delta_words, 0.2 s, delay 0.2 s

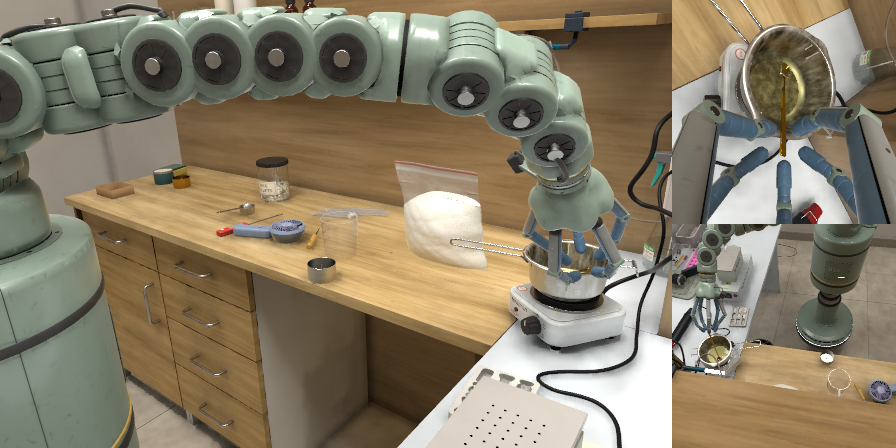R 341 328 692, 41 79 45, 82 -11 -56, 30, tips 0 -22 191, 21 -7 190, 12 17 191, -12 17 191, -21 -7 190. Camera 485, -2 34 94, 100 5 0

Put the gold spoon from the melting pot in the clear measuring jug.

R right 4 down 10 away 6 tipaway 0 open 5t500498501i502500501m501502501r499502501l498500501
